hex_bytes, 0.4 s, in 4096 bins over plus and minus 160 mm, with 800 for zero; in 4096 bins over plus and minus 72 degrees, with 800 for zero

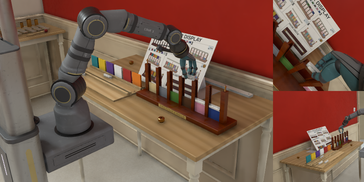R 192 510 1273, 1 100 -7, 76 4 65, 11, tips 11 27 104, 16 50 105, 3 51 105. Base. Camera 1461, -2 41 91, 100 5 0

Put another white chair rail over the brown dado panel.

7DE7FD83C7FB86D800FFA800800800800800800800800800800800800
